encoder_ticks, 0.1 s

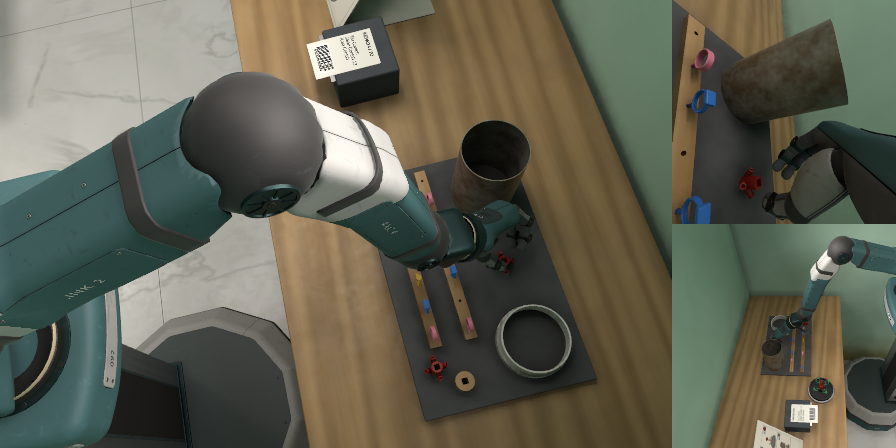R joints -5 63 101 -31 -41, 664 47 64, 32 -36 -87, 80 60 4, 26, tips 15 26 124, 23 67 126, 7 67 125. Torso joints 791. Base. Camera 418 -187 945, 1 36 -93, 97 -22 -8
1986,2759,3193,1697,1583,26,15,26,124,23,67,126,7,67,125,791,0,0,2048

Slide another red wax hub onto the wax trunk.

1985,2763,3190,1695,1583,26,15,26,124,23,67,125,7,67,125,791,0,0,2048
